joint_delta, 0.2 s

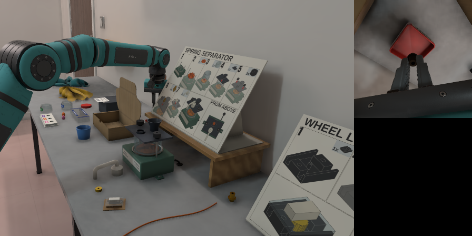R joints -28 35 62 5 76 -33, 898 464 101, 7 13 -99, -87 50 0, 14. Camera 371 -646 463, 47 82 -32, 88 -48 5

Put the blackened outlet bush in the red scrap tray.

R502503531501464496486
